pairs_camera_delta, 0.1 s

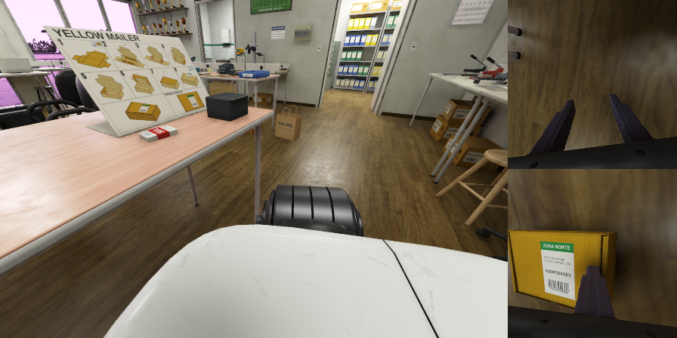R -184 653 681, -27 65 71, 59 69 -41, 0. L -172 917 91, -34 65 68, 91 41 6, 60. Base. Head -80 32. Camera 1002, 0 -85 -53

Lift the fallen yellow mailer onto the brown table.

R: position x=+6 y=+5 z=+2 rotation rx=-0.2 ry=+0.7 rz=-0.7 | L: position x=+0 y=+0 z=+0 rotation rx=-0.1 ry=+0.1 rz=-0.1 | base forward=-18 left=+0 turn_left=+0.0
